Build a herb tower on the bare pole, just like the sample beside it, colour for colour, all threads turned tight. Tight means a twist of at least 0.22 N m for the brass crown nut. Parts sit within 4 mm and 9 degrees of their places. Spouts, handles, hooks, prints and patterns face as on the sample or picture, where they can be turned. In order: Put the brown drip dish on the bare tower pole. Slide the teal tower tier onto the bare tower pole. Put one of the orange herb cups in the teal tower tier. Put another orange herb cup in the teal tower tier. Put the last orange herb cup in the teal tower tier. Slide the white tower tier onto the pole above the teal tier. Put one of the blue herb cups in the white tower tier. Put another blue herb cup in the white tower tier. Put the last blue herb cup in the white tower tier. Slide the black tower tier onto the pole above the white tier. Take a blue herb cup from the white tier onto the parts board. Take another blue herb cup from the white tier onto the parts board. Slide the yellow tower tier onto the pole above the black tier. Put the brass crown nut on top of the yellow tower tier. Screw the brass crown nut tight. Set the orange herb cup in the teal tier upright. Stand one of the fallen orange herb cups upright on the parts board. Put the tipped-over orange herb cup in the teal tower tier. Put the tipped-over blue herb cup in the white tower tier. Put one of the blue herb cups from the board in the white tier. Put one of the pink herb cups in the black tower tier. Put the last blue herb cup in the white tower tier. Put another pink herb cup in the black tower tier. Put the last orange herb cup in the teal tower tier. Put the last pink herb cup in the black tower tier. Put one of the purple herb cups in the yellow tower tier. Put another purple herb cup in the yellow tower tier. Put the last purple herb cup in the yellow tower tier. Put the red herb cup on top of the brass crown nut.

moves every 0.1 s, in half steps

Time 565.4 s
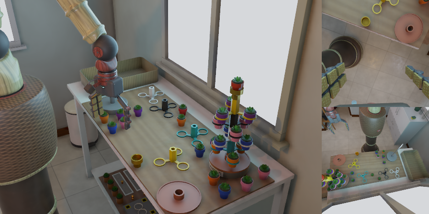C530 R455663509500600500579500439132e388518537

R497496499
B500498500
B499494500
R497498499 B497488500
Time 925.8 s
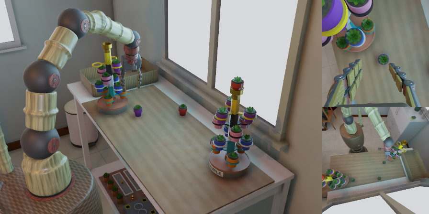C530 R457698649493598521597501526066e421585547

R539592525488538495500
R529588519491530495500
R519578511494518496500
R511556504499508498500
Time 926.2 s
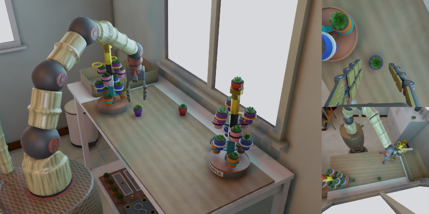C530 R463716654498599515600500508066e425596558

R504534498
R501514497
hold
hold
hold
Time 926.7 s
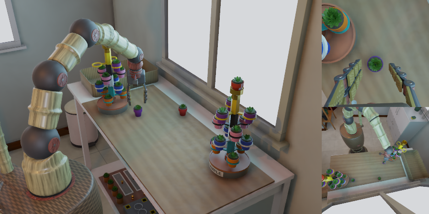C530 R463720654499599516600500508066e426598560

R499506498
R499520498500502500500
R499542498
R499552498500500500494
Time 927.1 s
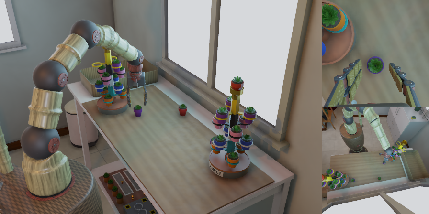C530 R463724654499599515600500507066e427601562

R499546498
R499528498
R499510498
hold
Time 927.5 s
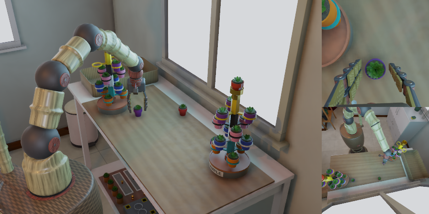C530 R462732654499599515600500507064e428604564

hold
R501496497500500500485
hold
hold
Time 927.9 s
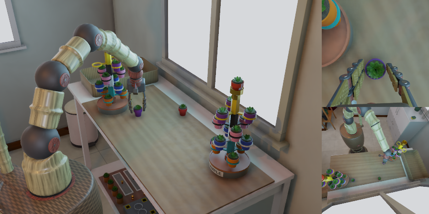C530 R462732654499599515600500507049e428604564

hold
hold
hold
R501482497500502500497
R504464500
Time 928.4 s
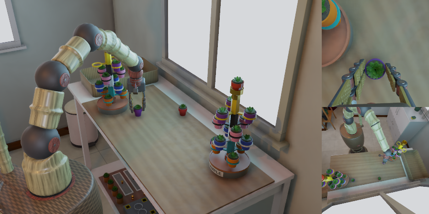C530 R463731654499599515600500507047e427604564

R509434509502502499500
R513410518502504499500
R523388538502506499500
R530382552503508501500
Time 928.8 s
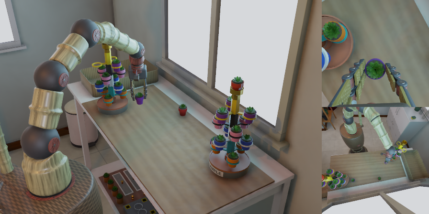C530 R466712660500599516600499504046e427599562

R535386567504512500500
R535390576504512500500
R523390578504512500500
R507388577506514499500
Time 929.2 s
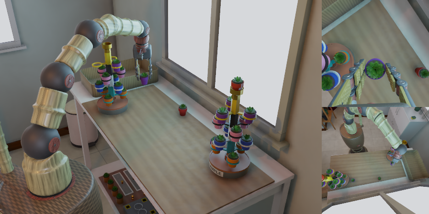C530 R472690676501598519600500495046e429601567

R476388570508516498500
R448392561508516498500
R424398553508516498500
R413406549506516499500
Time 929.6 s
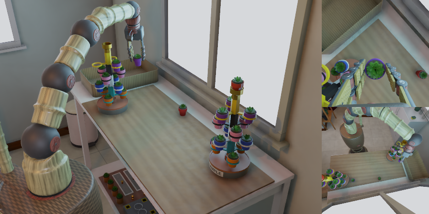C530 R460669689505597523599499484046e424602572

R405418542504516500500
R403432534503514501500
R409452523498512501500
R417470507496510502500
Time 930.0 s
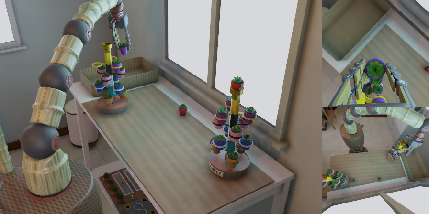C530 R441657695507597523597499474046e415603577

R426488490493508504500
R434496475490504503500
R451502468488502503500
R470506470491500504500
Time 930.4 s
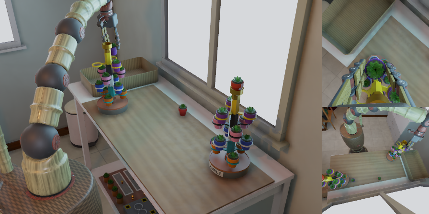C530 R429657692506599516596499471046e409602577

R487506482
R497500490498500501500
hold
hold
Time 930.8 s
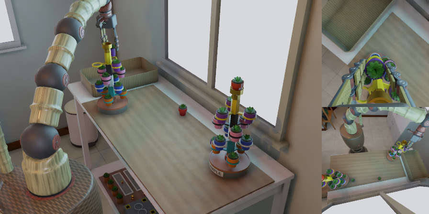C530 R428658690505599514596499471046e408601577

hold
hold
R501496493
R501496493
hold
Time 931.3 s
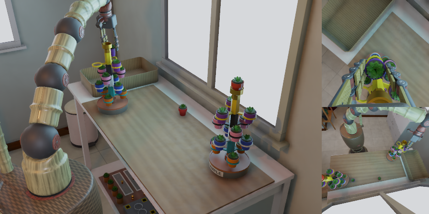C530 R428658690505599514596499471046e408601576

hold
hold
R497510495501500502500
R496524493502500504500
R497532495
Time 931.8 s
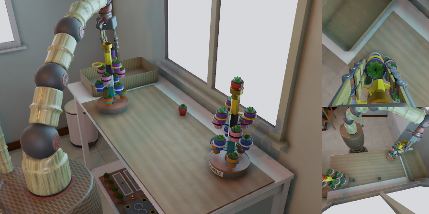C530 R428661690504599515596501471046e408601576

R500526496
R500522496
R500518496
R500514496
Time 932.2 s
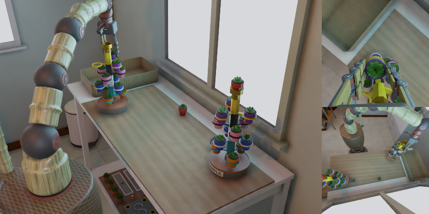C530 R428667690504599515596501471046e408600575

R500510496500500500516
hold
hold
hold
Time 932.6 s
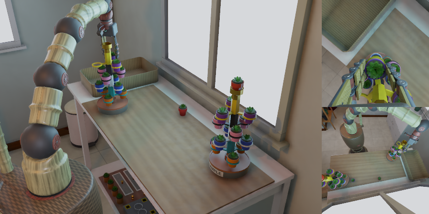C530 R427668690504599515596501471046e408601575

hold
hold
hold
hold
